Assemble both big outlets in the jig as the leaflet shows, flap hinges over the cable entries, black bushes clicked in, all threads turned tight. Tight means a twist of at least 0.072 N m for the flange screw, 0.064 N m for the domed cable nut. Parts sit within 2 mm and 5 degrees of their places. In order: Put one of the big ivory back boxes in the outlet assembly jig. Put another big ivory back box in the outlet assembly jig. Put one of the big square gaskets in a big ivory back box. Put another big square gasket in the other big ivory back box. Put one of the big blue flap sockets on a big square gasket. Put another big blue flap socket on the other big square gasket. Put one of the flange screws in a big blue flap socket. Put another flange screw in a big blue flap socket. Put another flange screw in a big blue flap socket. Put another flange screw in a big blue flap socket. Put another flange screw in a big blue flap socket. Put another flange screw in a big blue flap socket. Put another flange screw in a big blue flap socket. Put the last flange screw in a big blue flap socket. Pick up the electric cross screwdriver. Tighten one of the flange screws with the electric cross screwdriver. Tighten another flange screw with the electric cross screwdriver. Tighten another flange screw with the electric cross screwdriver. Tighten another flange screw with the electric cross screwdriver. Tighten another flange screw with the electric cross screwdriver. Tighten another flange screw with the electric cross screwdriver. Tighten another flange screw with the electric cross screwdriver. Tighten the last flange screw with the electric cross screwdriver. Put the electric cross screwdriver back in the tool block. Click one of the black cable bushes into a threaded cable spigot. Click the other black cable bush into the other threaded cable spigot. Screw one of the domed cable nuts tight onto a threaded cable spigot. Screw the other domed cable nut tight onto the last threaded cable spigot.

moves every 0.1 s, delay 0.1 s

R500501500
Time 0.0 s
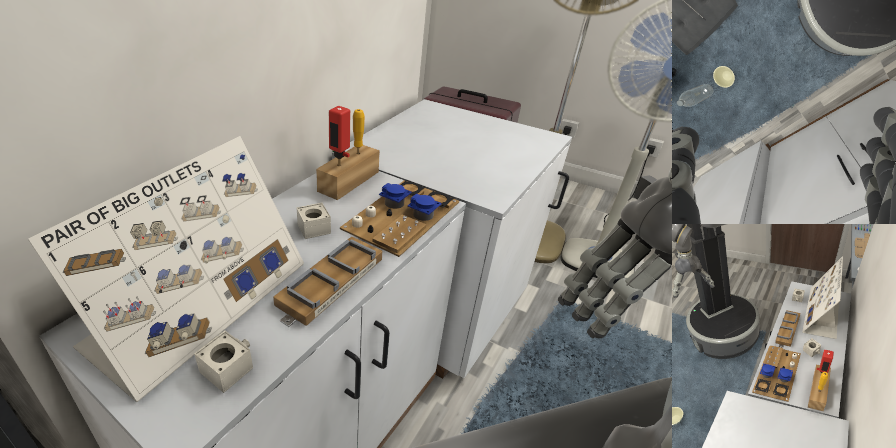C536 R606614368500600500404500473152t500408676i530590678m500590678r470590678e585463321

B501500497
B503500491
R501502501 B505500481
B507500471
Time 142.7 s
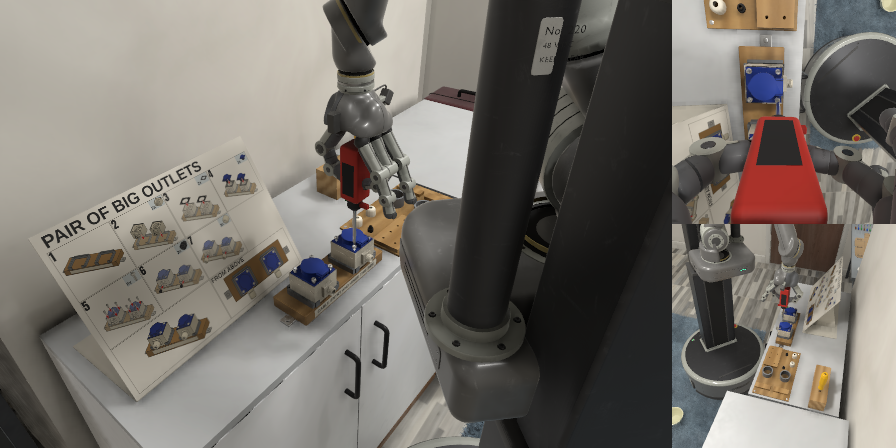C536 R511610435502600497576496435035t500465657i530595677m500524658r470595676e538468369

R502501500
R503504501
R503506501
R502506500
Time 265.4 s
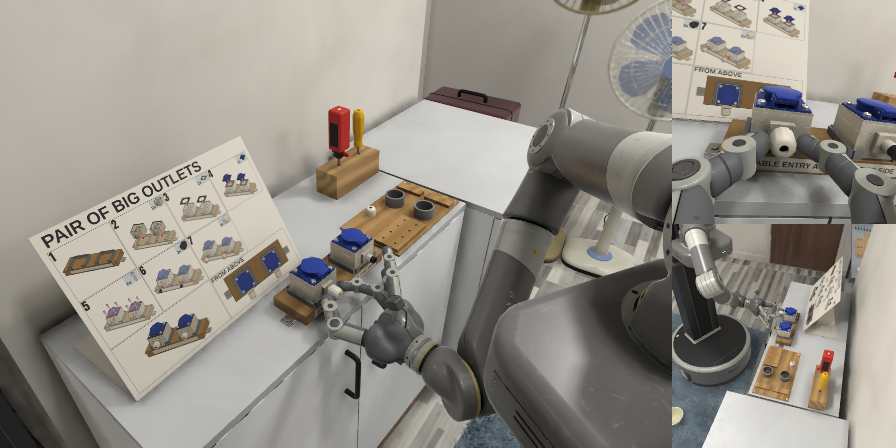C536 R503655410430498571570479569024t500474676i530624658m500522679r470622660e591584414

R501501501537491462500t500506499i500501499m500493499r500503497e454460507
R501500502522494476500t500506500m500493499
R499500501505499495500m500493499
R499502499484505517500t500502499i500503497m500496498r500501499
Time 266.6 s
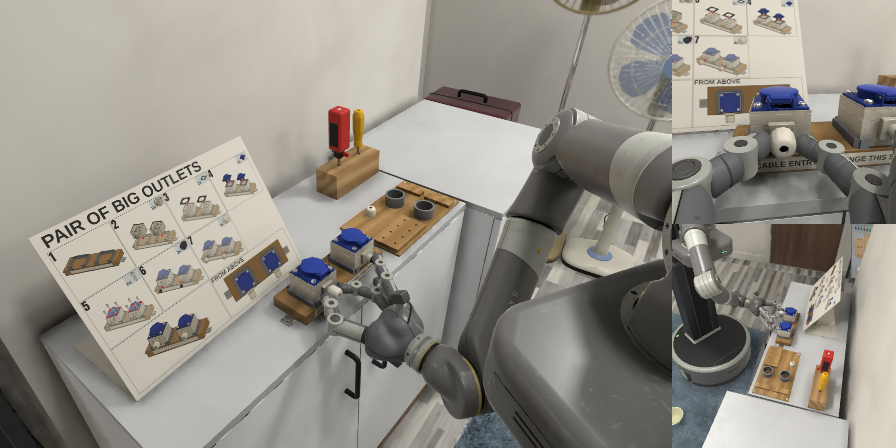C536 R503655410429500570570505571019t500477676i530607671m500519678r470611668e593584414

Rt500502500m500496499r500501499
R500501501503501497500t500499500i500498501m500501500r500506496
R500501501519502484500t500498500i500497502m500502500
R500502500536501470500t500497500m500503500r500503498e474495502
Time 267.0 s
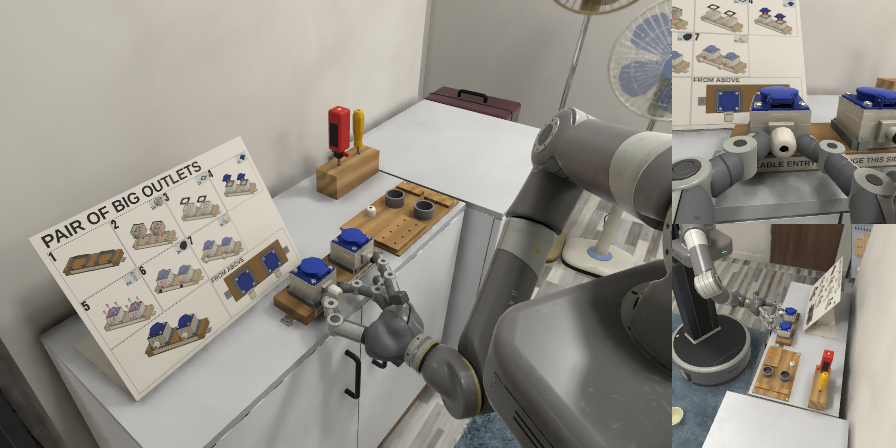C536 R503655410430500571571497570022t500475676i530607670m500521679r470611668e593584414

R500502500541495463500
R500500501537491462500t500501500i500518487m500494499r500512490e455460507
R501500501522494476500t500501500i500519485
R500501500504499495500m500493499
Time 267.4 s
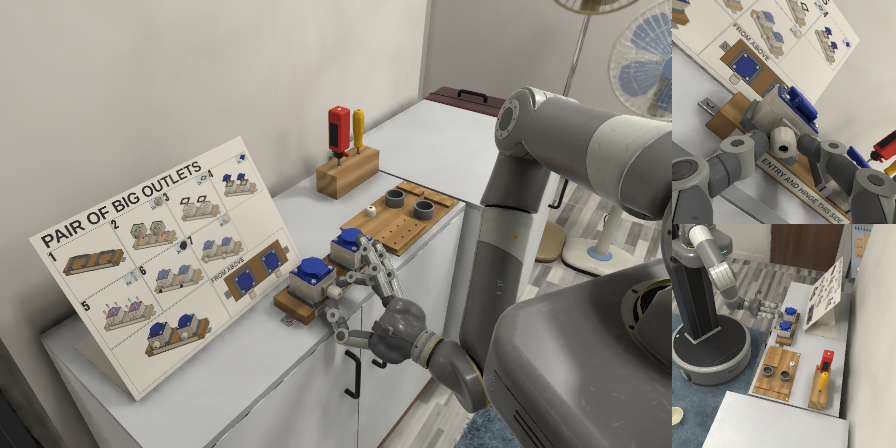C536 R503655410423499564545428553023t500474676i530614666m500520679r470618662e577575416

R499502499484505517500t500503499i500506495m500496498r500503497
R499503499468509534500t500507498i500497502m500491496r500497503e542533495
R500502500459507539500t500510497i500493506m500485494r500494505
R500501500458501536500t500507498i500495504m500489496r500495504e533506497
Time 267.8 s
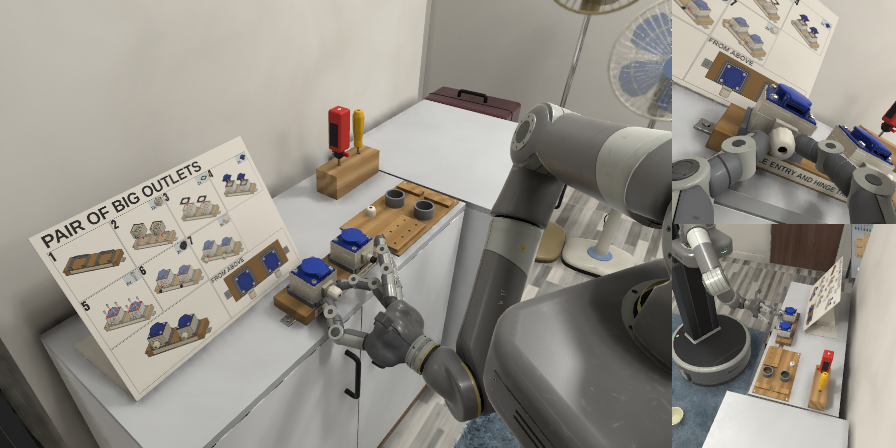C536 R503655410429497571567464565020t500475676i530622659m500519678r470622659e584581415

R500500500474499522500t500502499i500502498m500497499r500501499
R500501500494499504500t500498500i500506495m500501500r500505496
R500501500518501485500t500497500i500505496m500503500
R501501500536501470500t500496500m500503500e475494503
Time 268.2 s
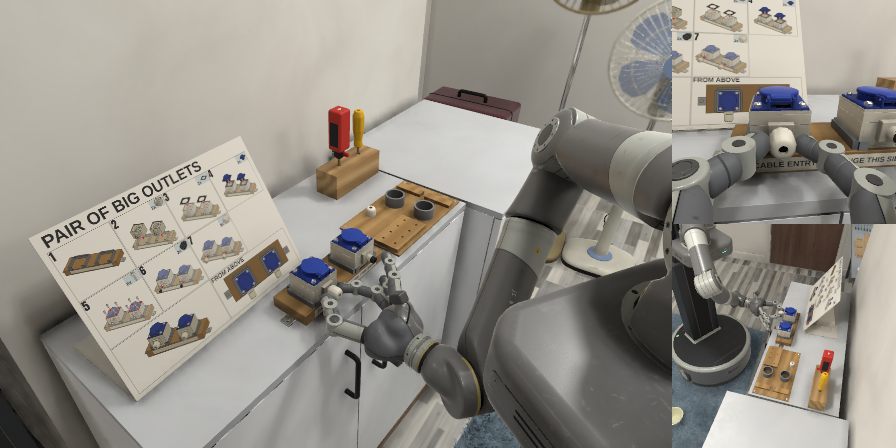C536 R503655410430500571571497570022t500474676i530623658m500520678r470622659e593584414

R500501500541495462500
R500500501537491462500t500504500i500501499m500495500r500501499e454460507
R500500501522494477500
R500501501505499495500m500494500
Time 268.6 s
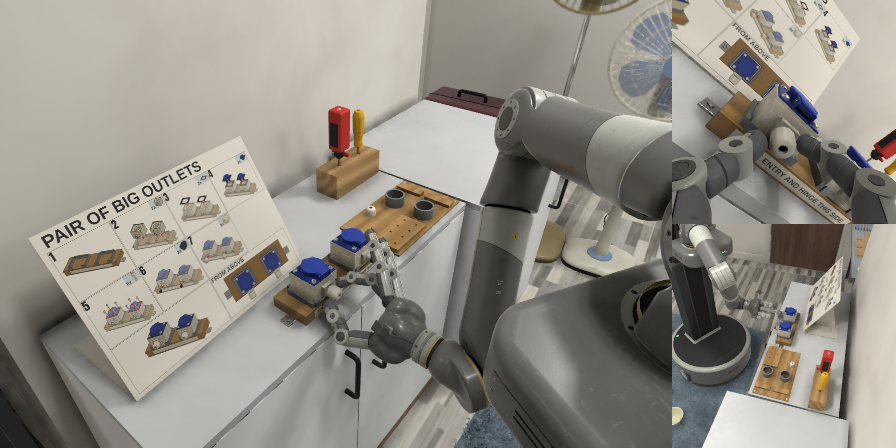C536 R503655410423499564545428553023t500473676i530624657m500520678r470624657e577575416

R500502499484505517500t500501500m500496499
R499503499468509534500t500504498i500496504m500491496r500496503e542533495
R499502500459507538500t500507497i500493506m500485493r500493506
R499501500459501535500t500506498i500495504m500488495r500495504
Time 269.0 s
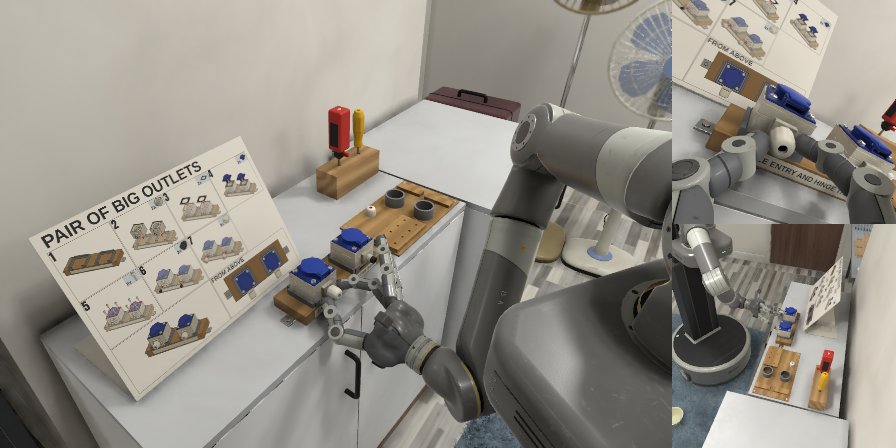C536 R503655410430497571567465565020t500475675i530624658m500519679r470622659e584582415

R500500500475499522500t500502500i500501499m500497499r500501499e518495501
R501501500495499505500t500498501i500506495m500502501r500505496
R500502500518500485500t500497501m500503501
R500501500536501469500t500496500m500504500
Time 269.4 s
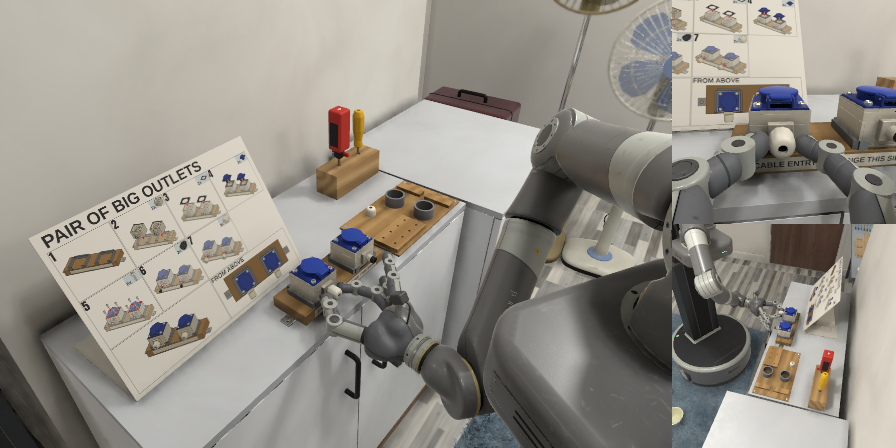C536 R503655410430500571571498570023t500474676i530624658m500520679r470623658e593584414

R500501500542496462500e461477506
R501500501537491462500t500505500m500493499r500501500
R500500502522493476500t500505500m500493499
R500501501505499495500t500505500
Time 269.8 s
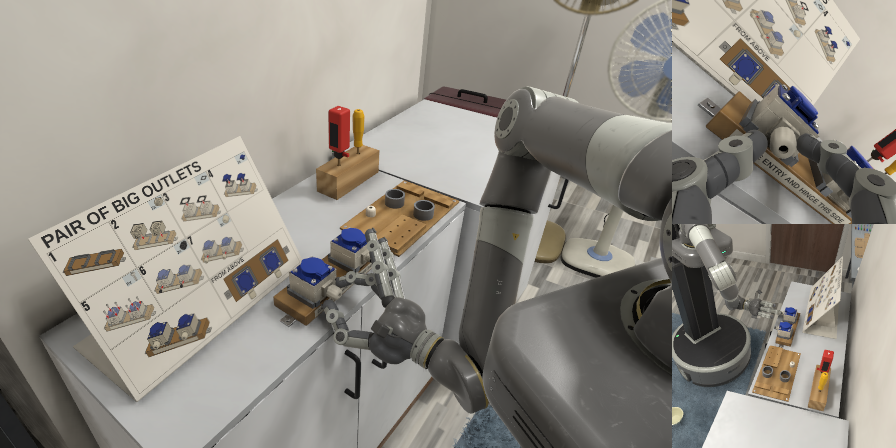C536 R503655410423500564545428553023t500474676i530625656m500520679r470625656e577575416

R499502499484506517500t500502499i500499501e521516499
R499502499468509534500t500505498i500497502m500490496r500498502
R500502500459506539500t500508497i500493506m500485494r500494505
R500501500459501535500t500506498m500487495e533504498
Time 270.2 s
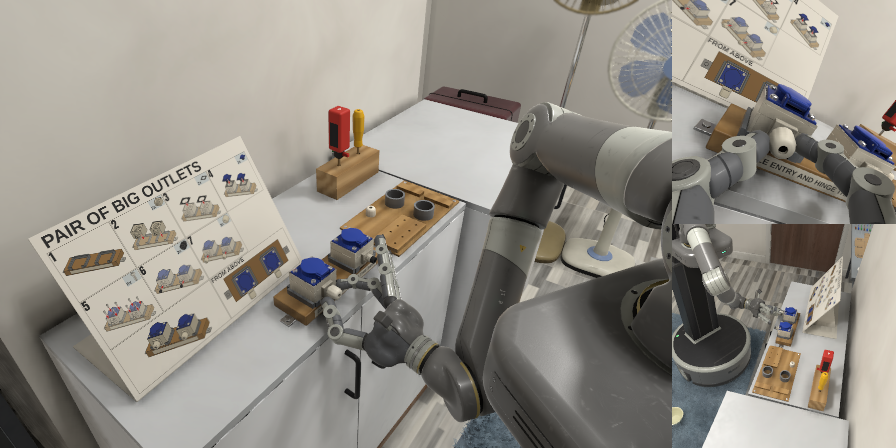C536 R503655410429497571567465565020t500476676i530623659m500519678r470623659e584581415

R500500500475499521500t500502500i500501499m500497499r500501500
R500501500495499505500t500499500i500505496m500502500r500505496
R500501500518501485500t500497500m500503500
R501502500536501469500t500496500m500504500e473493503
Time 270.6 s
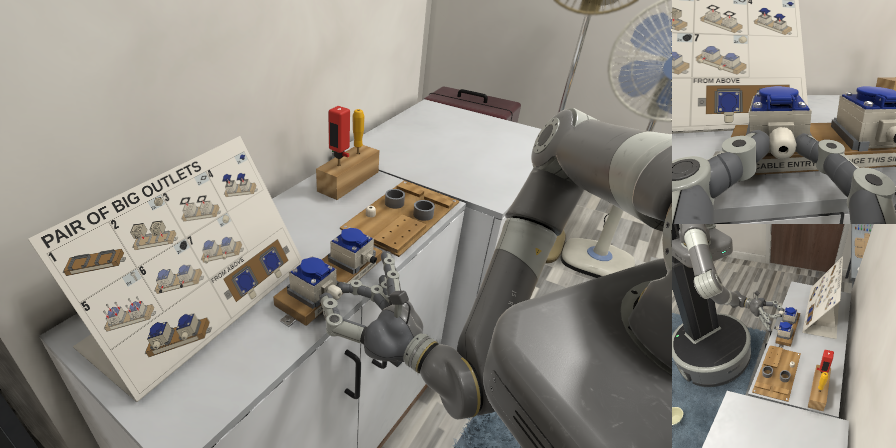C536 R503655410430500571571498570022t500475676i530623658m500520679r470622659e593584414

R500502500541495462500
R500500501537491463500t500504500m500494499r500501499
R501500501522494476500m500494499
R500500501505499495500m500494500e492490501
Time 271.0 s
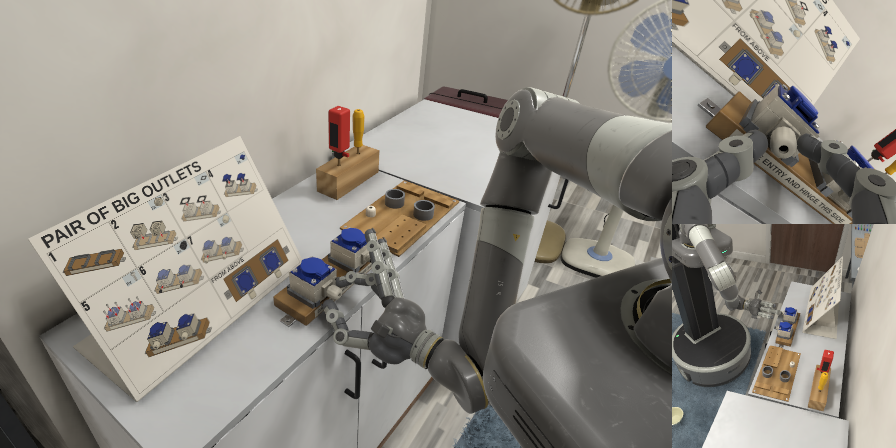C536 R503655410423499564545428553023t500474676i530625657m500520678r470624658e578576416

R499502499485505517500t500501500m500497499
R498503499468509534500t500504498i500498502m500491496r500497502e541533495
R499501500459506539500t500507497i500493506m500485494r500493506
R500500500459501535500t500509497i500491507m500484494r500493506e533503498
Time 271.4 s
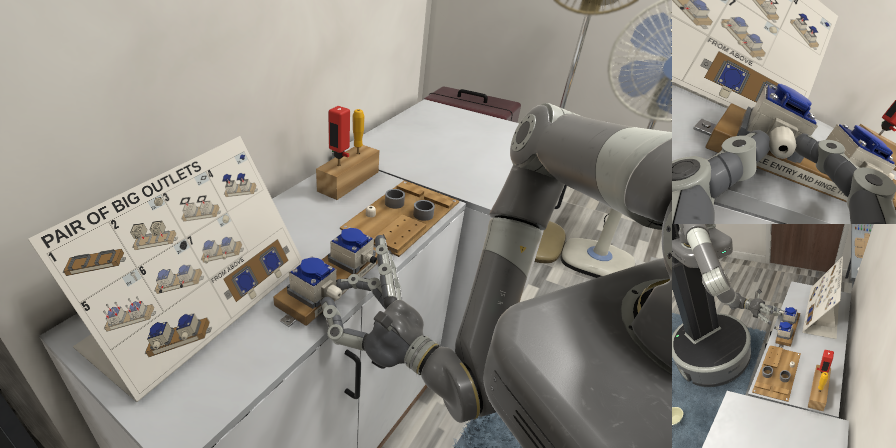C536 R503655410429497571567465565021t500475676i530624658m500519678r470622659e584582415

R501500500475499521500i500492507r500492506
Ri500492506r500492506
Ri500492506r500492506
R500501500500500500500i500492505r500492505
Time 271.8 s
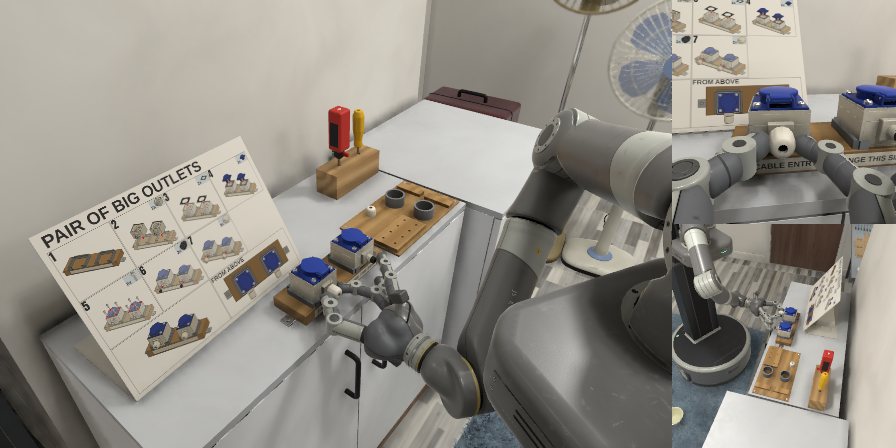C536 R503655410429500571571505571020t500476675i530613666m500519678r470613666e593584414

Ri500493504r500492505
Rt500507498i500497502m500489496r500496503
Rt500502500i500502499m500496499r500502499
R501501499503500498500t500499500i500504498m500501500r500505497
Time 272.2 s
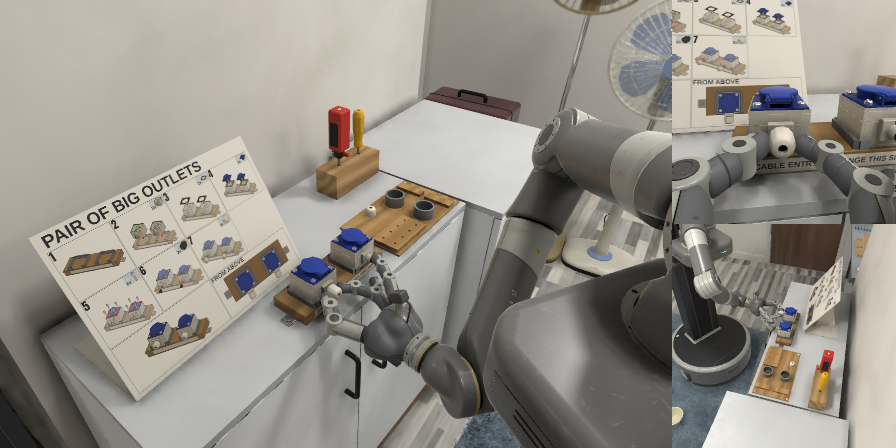C536 R503655410429500571571505571020t500476675i530606671m500519678r470606671e593584414

R501501499518501485500t500498500m500502500
R500502500535501470500t500498500m500502500e474494503
R499501500541495462500
R500500501538491462500t500504500i500514488m500495500r500514488e454461507
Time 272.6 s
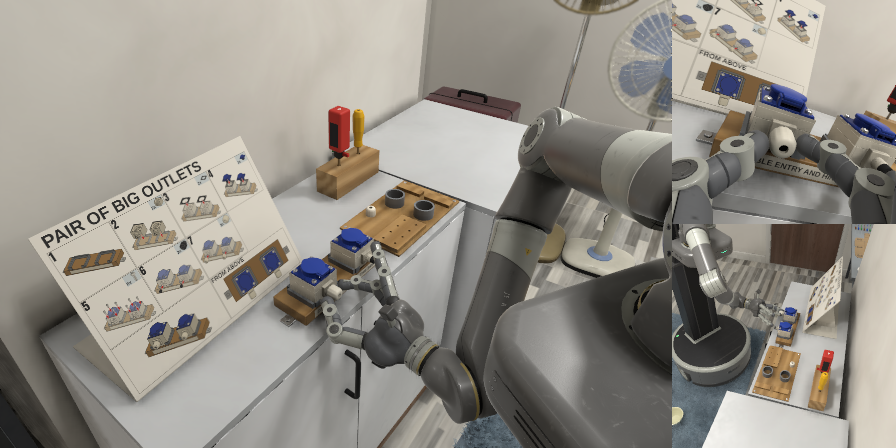C536 R503655410428497570564459565025t500473676i530610669m500521678r470610669e588583414

R501500501523494476500m500499499
R499501501505499495500t500505500i500512490
R499502500484505517500t500502499i500505496m500495498r500504497
R499502499468509534500t500504498i500496503m500487496r500498502e543533495
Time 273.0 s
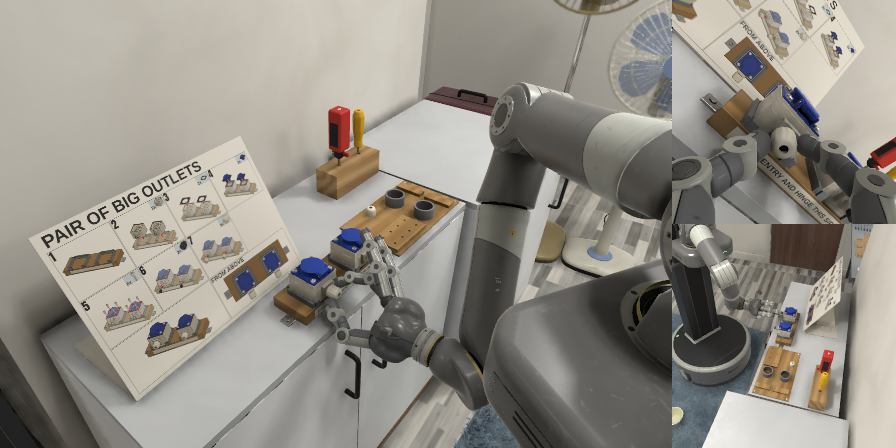C536 R503655410424499565547431555022t500476676i530624658m500521678r470623658e575574416

R500501500459507538500t500507497i500493506m500482494r500493505
R500501500459501535500t500506498i500496504m500488496r500495504e533504498
R500501500475499522500t500502500i500503498m500497499r500502499
R500501500494499505500t500499500i500505496m500503500r500506496
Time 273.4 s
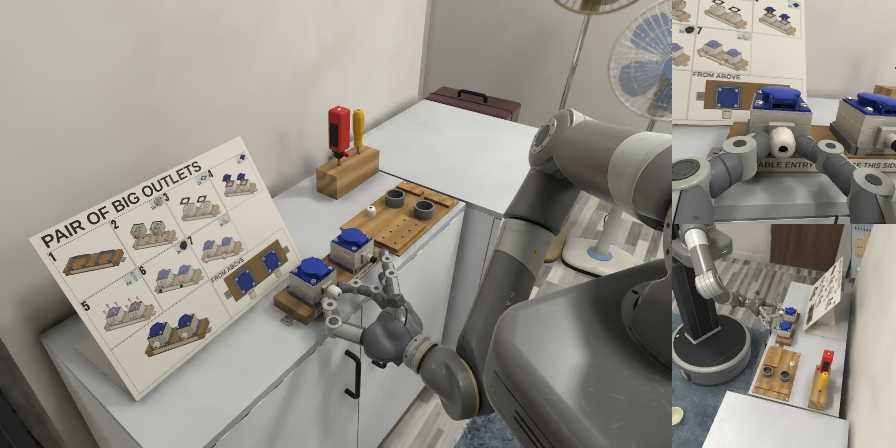C536 R503655410430500571571501570019t500476675i530619662m500518678r470619661e592584414

R500501500518500485500t500498500m500504500
R501501500537501469500t500498500i500502498m500503500e473493503
R500501500542496462500m500502500r500501499
R500500501537491462500t500504500i500501499m500496500
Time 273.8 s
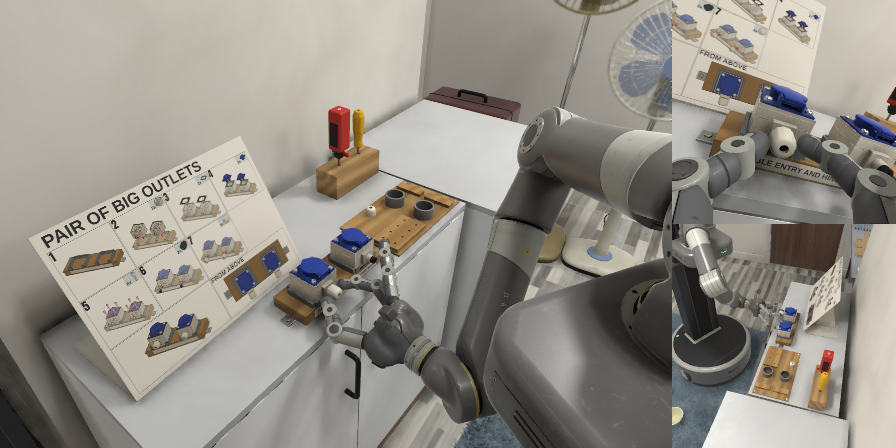C536 R503655410428497570564458564025t500474676i530623658m500523678r470624657e587583414

R500500501522494476500m500495500
R500501501504499495500t500505500m500495500e492490501
R500502499484505517500t500501500m500497499r500501499
R499502499468509534500t500504498i500500499m500491496r500499501e542533495
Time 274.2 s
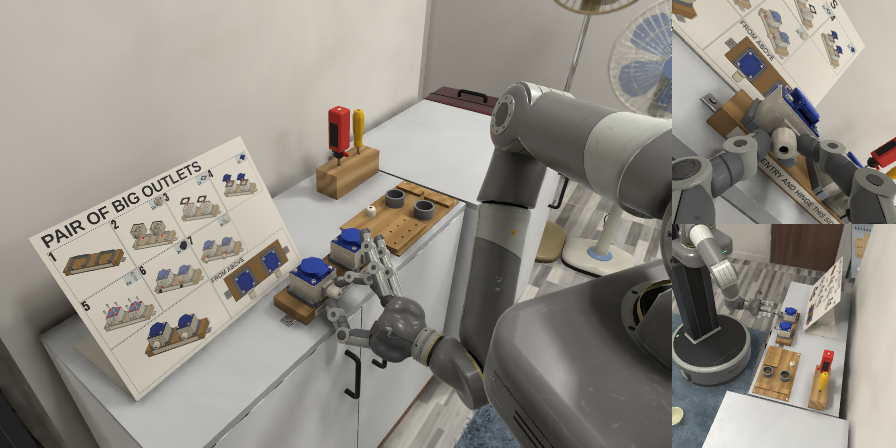C536 R503655410424499565547431555021t500476676i530623659m500521679r470623658e575573416

R500501500459507539500t500507497i500496504m500485494r500495504
R500501501459501535500m500488496r500495504e533505497
R500501501475499521500t500502500i500501499m500497499r500500501
R500502500494499505500t500499501i500504496m500502501r500504497
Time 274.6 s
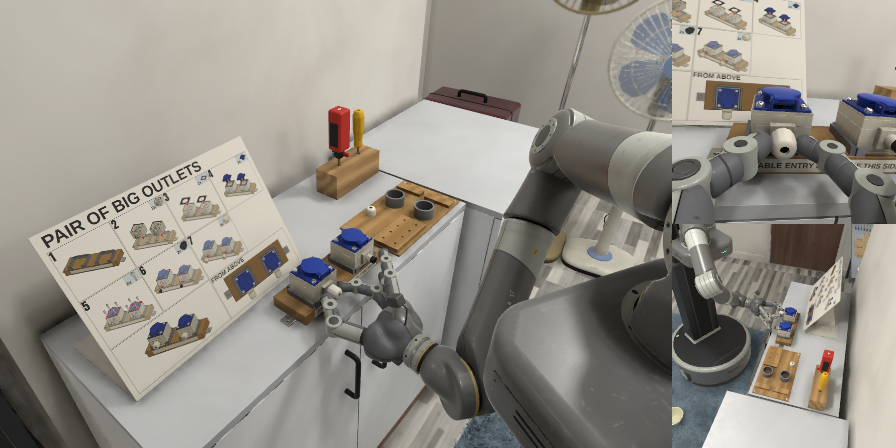C536 R503655410430500571571501570020t500477675i530618663m500520678r470619662e592584414

R500502500518500486500t500497501m500503501
R500502500536501470500t500496500i500502499m500504500e473494503
R500501500541496462500t500497500i500498502
R500500501537491462500t500505500i500503498m500493499r500504497
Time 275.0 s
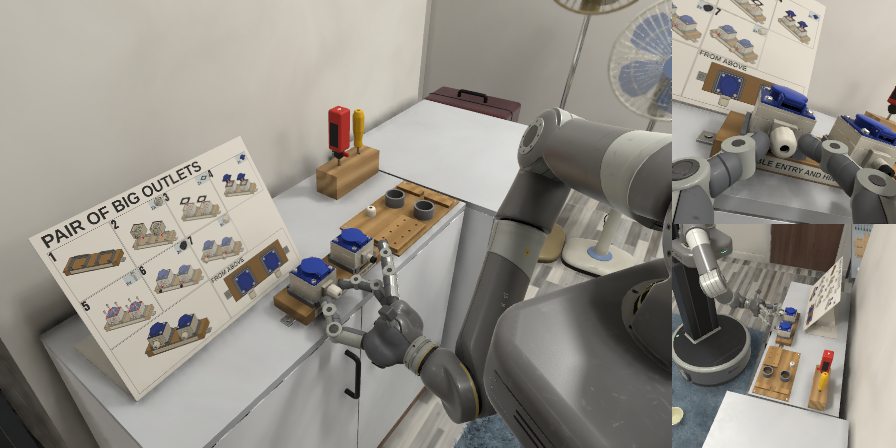C536 R503655410428497570565459564027t500474676i530622659m500524679r470621660e587583414

R501500502523493476500t500505500m500494500e469469504
R500501501505499495500t500506500m500494500
R499502499484506517500t500502499i500501499m500496498r500501499
R499502499468509534500t500505498i500498502m500490496r500496503e542533495
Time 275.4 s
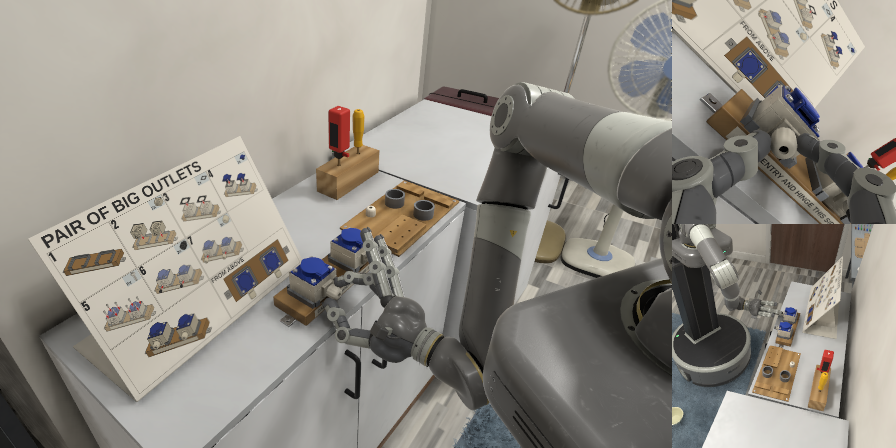C536 R503655410424499565547431555021t500477676i530624657m500521679r470624657e575574416

R500501500459506538500t500508496i500493506m500484493r500493506
R500501500459501535500t500507498i500495505m500488496r500495504e533504498
R500501500474499521500t500502500i500500499m500496499r500501499
R500501500494499505500t500498501i500504496m500502501r500505496
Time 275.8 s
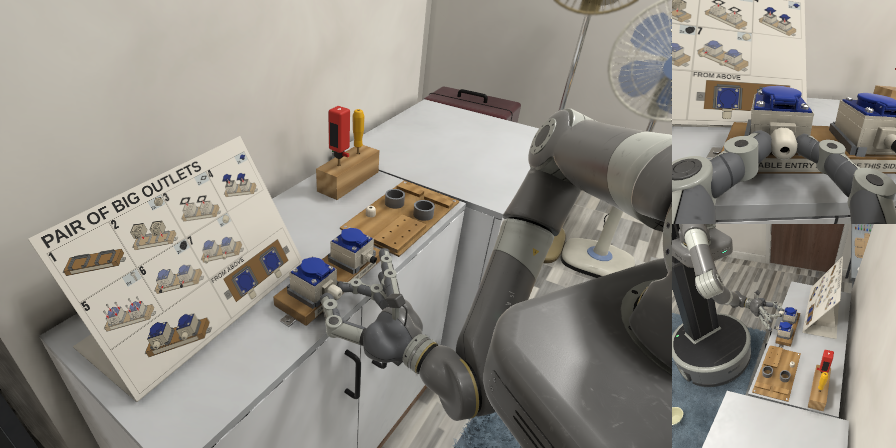C536 R503655410430500571571501570019t500477676i530620662m500520678r470619662e592584414

R500501500518501485500t500497500m500503500r500505496
R500502500537501470500t500496500i500505496m500504500e474495503
R500502501542495463500
R500500502537491462500t500505500i500506495m500494500r500501499e454459507
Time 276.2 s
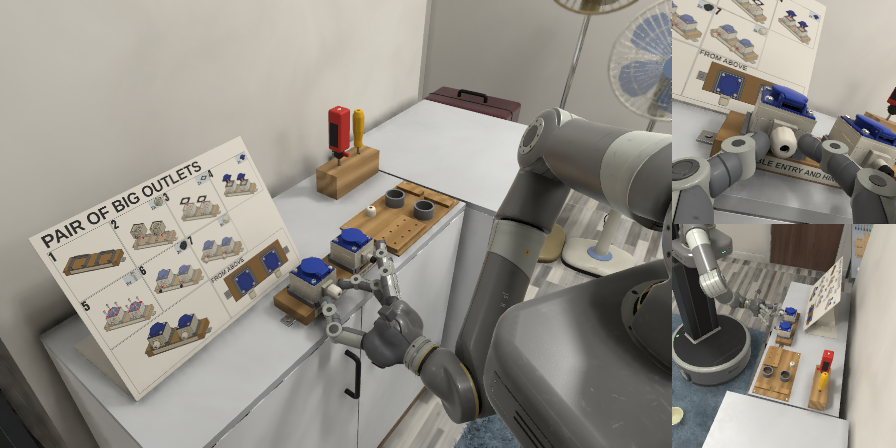C536 R503655410428497570564458564027t500474676i530620661m500524679r470624658e587583414

R501499501522494476500m500493499
R500500500504499495500m500493499
R499502499484505517500t500502499m500496498
R499503499468509534500t500506497i500498502m500490496r500496503e542534495
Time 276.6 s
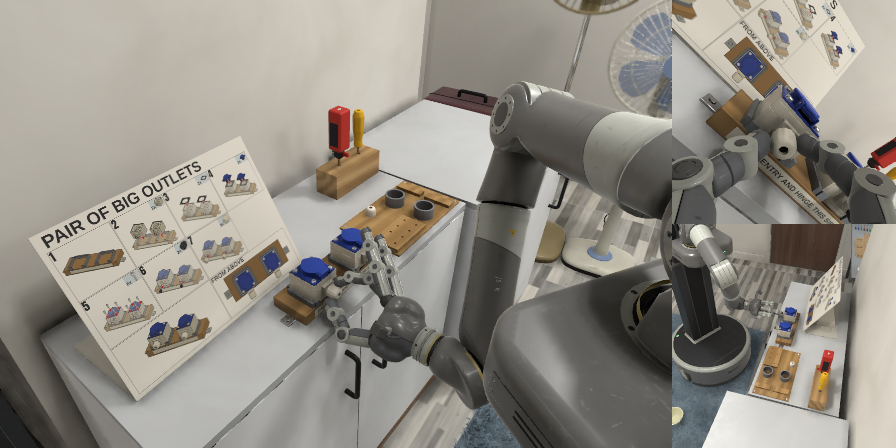C536 R503655410424499564547431555021t500476677i530625657m500521679r470625657e575573416

R500502500459507538500t500509496i500493506m500484494r500493506
R500501500459501535500t500510497i500492507m500483494r500492506e533504498
R500500501475499522500t500509497i500492507r500492506
R500501500492499507500i500492506r500492506
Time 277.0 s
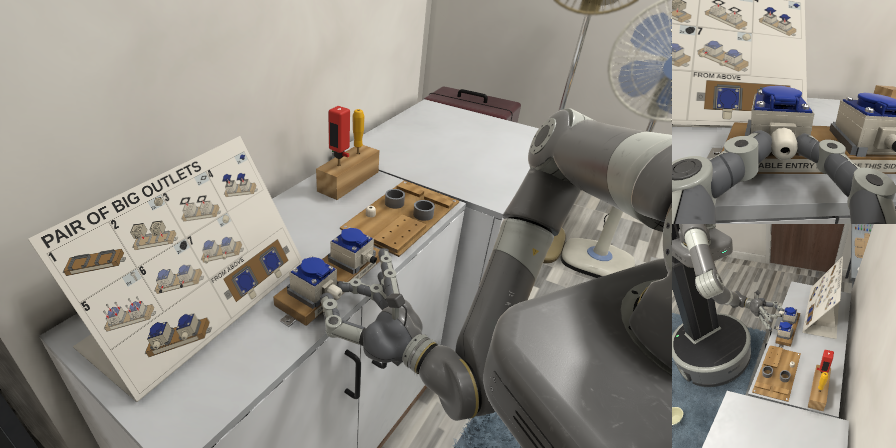C536 R503655410430500571571501570019t500477676i530618663m500520678r470617663e592584414

Ri500492506r500492505
Ri500493505r500492505
Rt500507498i500496503m500488496r500495503
R501502500t500502500i500501499m500496499r500502499
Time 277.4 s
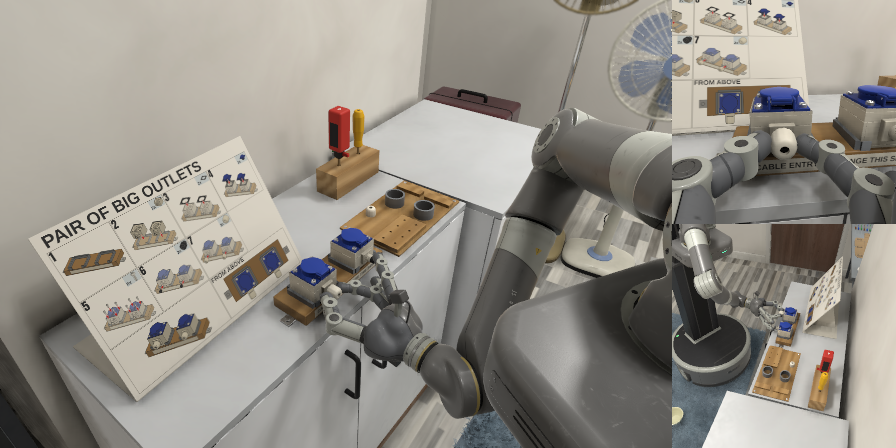C536 R502655410429500570570505571019t500477676i530609669m500520678r470608669e593584414

R502502500502501497500t500499500i500504497m500501500r500505497
R501502500518501484500t500498500m500502500
R500502500536501470500t500497500i500505496m500503500e474494503
R500501501541496463500
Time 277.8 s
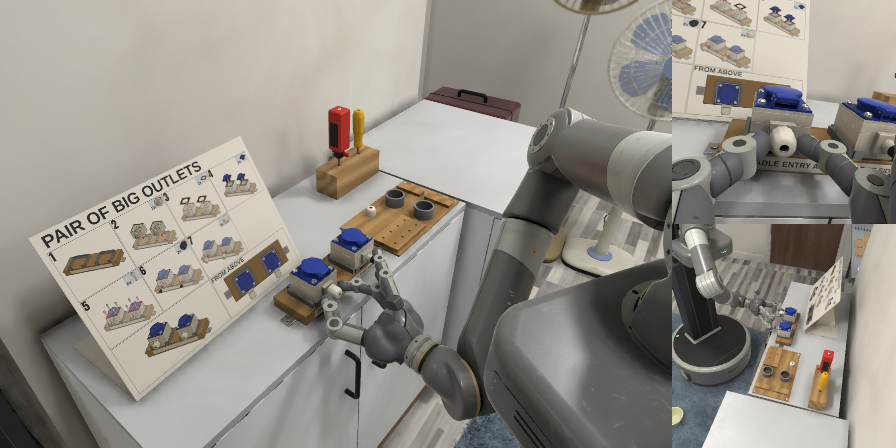C536 R503655410429499571569479569023t500475676i530609670m500522679r470611667e591584414

R500500501537491463500t500501500i500516487m500494499r500513490
R500499501522493476500t500501500i500516487e468468504
R499500501504499495500m500493499
R499502499484505517500t500503499m500497499
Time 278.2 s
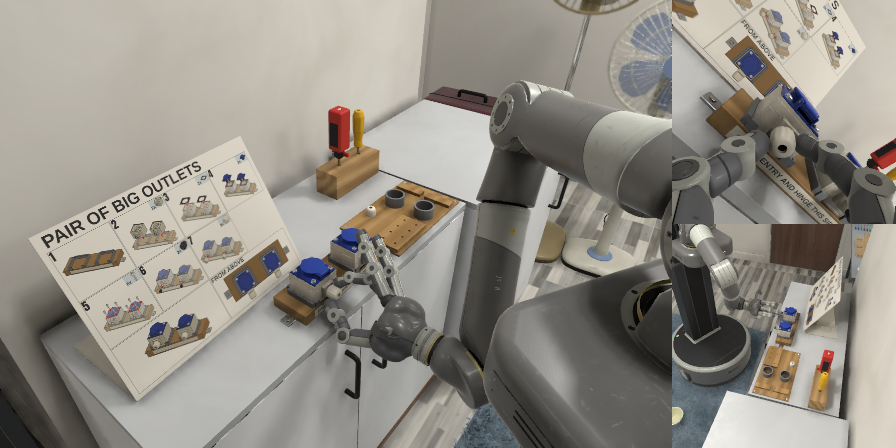C536 R503655410423500563543426552022t500474676i530619662m500520679r470623659e575573416

R499503499468509534500t500506498i500502498m500492497r500497502e543534495
R500502500459507539500t500509497i500497502m500486494r500493506
R500501500459502535500t500507498i500497503m500488496r500495504e533505498
R500500500474499521500t500502500i500502499m500497499r500501499
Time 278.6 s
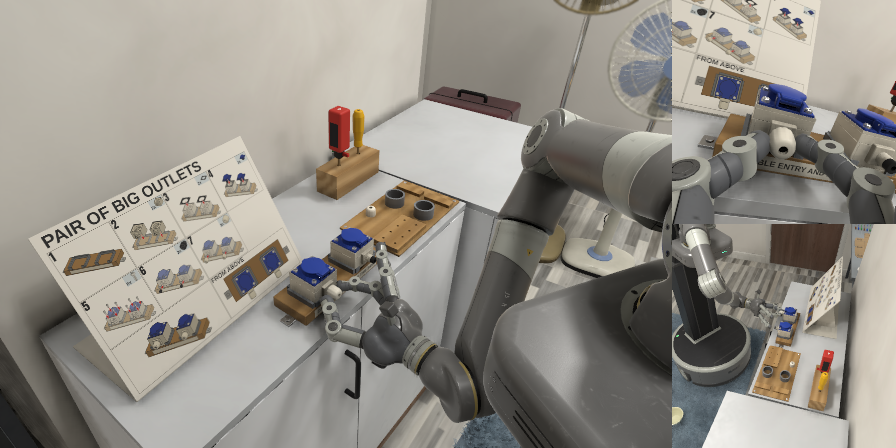C536 R503655410430499571571486569019t500476675i530616664m500519678r470620661e589584414

R500501500494499505500t500498501i500505495m500502501r500505496
R500502500518500486500t500497500m500503500
R501502500537500470500t500496500m500504500e475495502
R500501500542496462500
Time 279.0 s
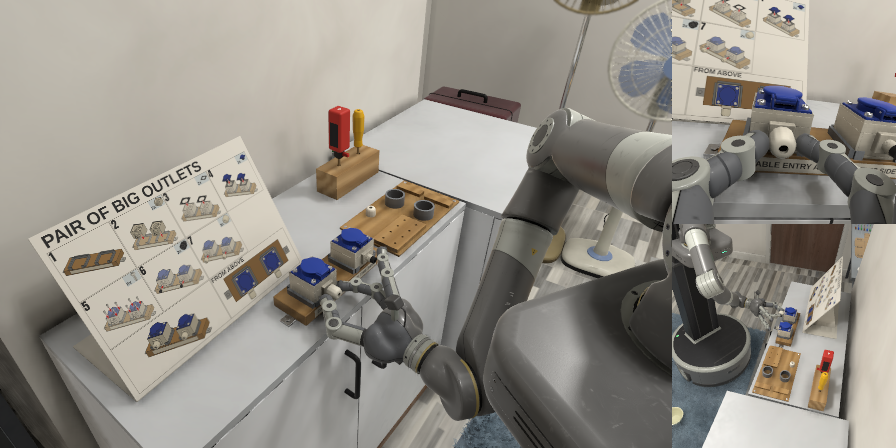C536 R503655410429498571570479569024t500474676i530616664m500521679r470624658e591584414

R500500501537492462500t500505500i500509492m500494499r500501499e454460507
R500500501522494476500t500505500m500494500
R500500501505499495500t500505500m500494500
R500502499484505517500t500501499m500496498
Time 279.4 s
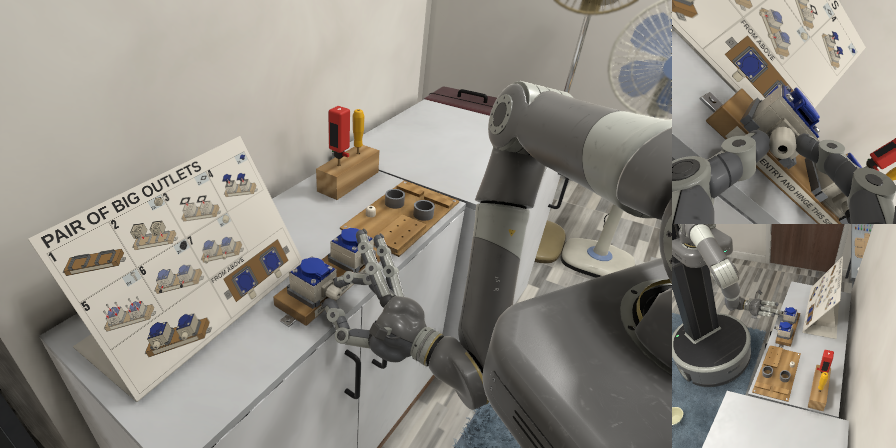C536 R503655410423500564543426552022t500475676i530619662m500520679r470625657e575573416

R499503499468509534500t500505498i500503498m500491496r500496503e542533495
R499501500459506539500t500508497i500498501m500485494r500493506
R500501500459501535500t500507498i500497503m500488496r500495504
R501501500474499521500t500502500i500499501m500497499r500501499
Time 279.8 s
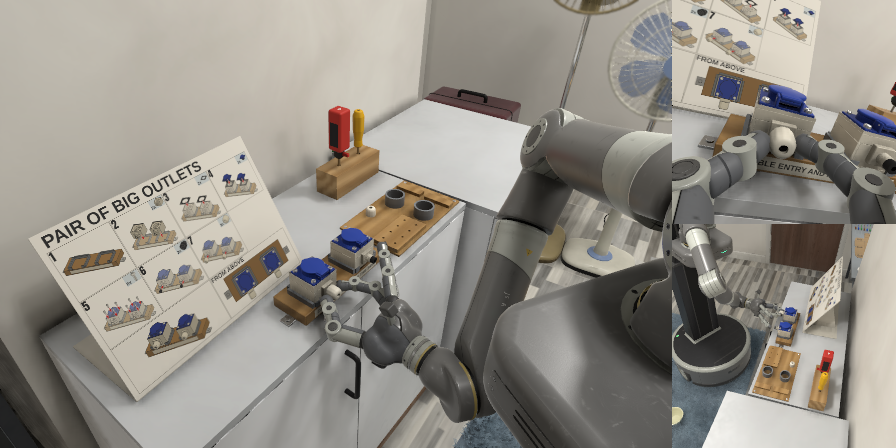C536 R503655410430499571571486569020t500476675i530619662m500519678r470620661e589584414

R500501500494499505500t500499500i500502499m500502500r500505496e502494502
R500501500518500485500t500497500i500501499m500503500
R500501500536501470500t500496500i500501500m500503500e474494503
R500501500541496463500i500501499
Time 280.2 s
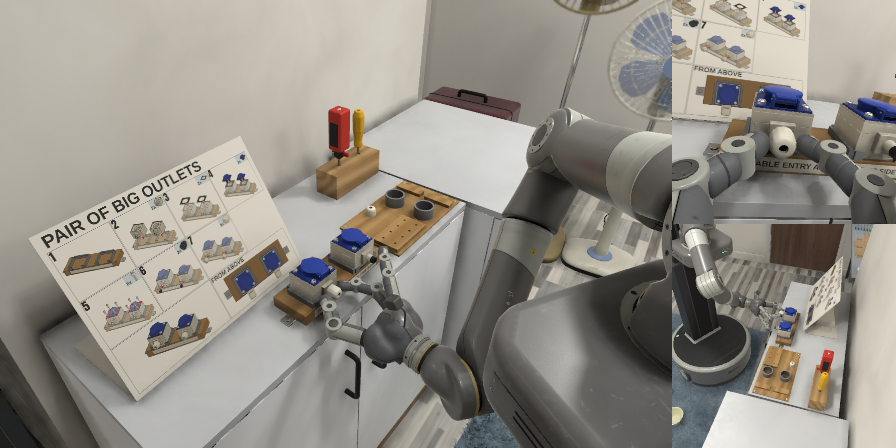C536 R503655410429499571570479569024t500474676i530618663m500522678r470624657e591584414

R500501501537491462500t500504500i500506494m500494499e455460507
R500500502522493476500
R500500501505499495500
R500502499484505517500t500501500m500497499e523516499
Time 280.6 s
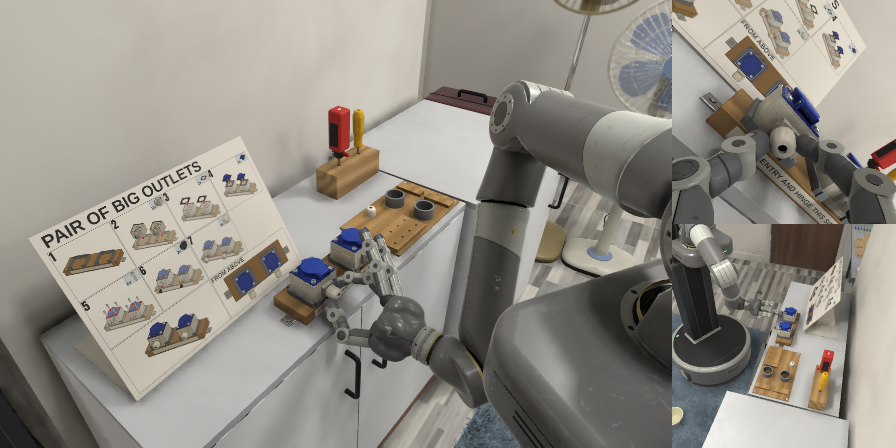C536 R503655411423500563543426552021t500475676i530623658m500520678r470625657e575573416

R499502499468509534500t500504498i500498502m500492497r500497502
R499502499459507538500t500508497i500495504m500486495r500493506e542524495
R500501500459501535500t500507498m500488496r500495504
R500500500475499521500t500502500i500500499m500497499r500501499
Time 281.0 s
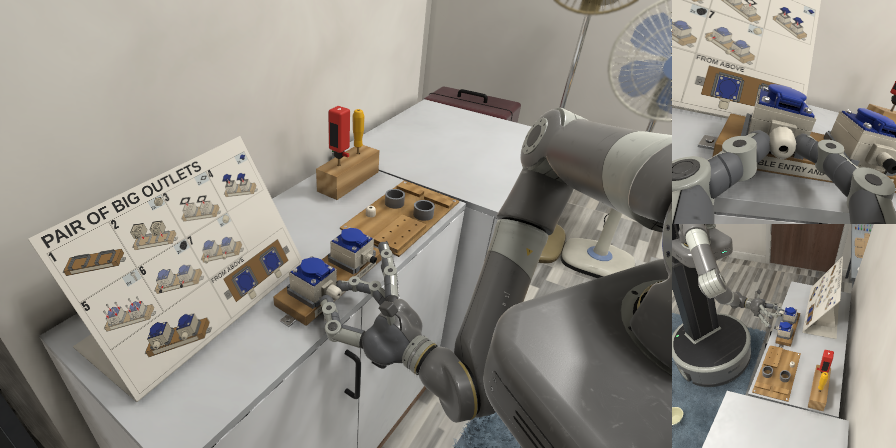C536 R502655410430499571571486569019t500476675i530621660m500519678r470620661e589584414

R501501500495500505500t500498501i500504497m500502501r500505496
R500502500518500485500t500497500m500503500e486495502
R500502500536500470500t500496500m500504500
R500501500541495463500e461476506
